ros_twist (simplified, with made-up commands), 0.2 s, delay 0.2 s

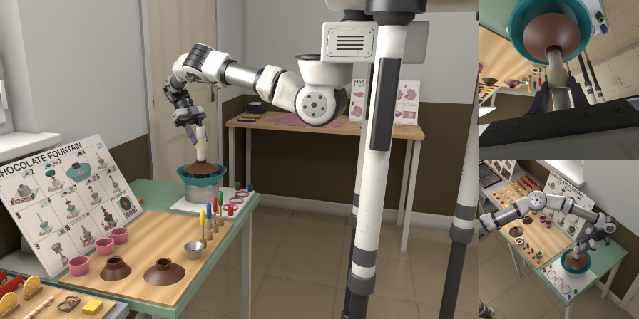R 672 -303 229, -53 34 -77, -54 -84 0, 36. Base. Camera 176 947 562, 26 -92 -29, -96 -27 0

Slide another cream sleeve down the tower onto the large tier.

twist: {linear: {x: -0.001, y: 0.000, z: -0.055}, angular: {x: 0.00, y: 0.00, z: 0.00}}
gripper: {position: 0.024}
cmd_vel: {linear: {x: 0.000, y: 0.000}, angular: {z: 0.00}}
